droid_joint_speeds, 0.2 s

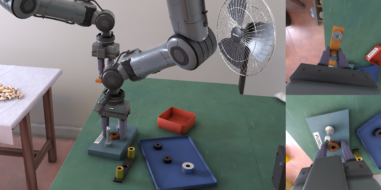R joints 14 16 -62 73 -42 -59 99, 286 -53 38, 0 0 -100, 1 -100 0, 50. L joints 32 0 -28 48 -49 -71 -109, 524 72 146, 0 0 -100, 0 -100 0, 25. Torso joints 698. Base. Camera -756 -457 702, 87 26 -42, 30 -95 3

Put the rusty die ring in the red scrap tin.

[0.01, 0.00, -0.01, 0.00, 0.00, 0.01, -0.02, 0.75, 0.00, 0.00, 0.00, 0.00, 0.00, 0.00, 0.00, 0.84, 0.000, 0.000, 0.000, 0.00]
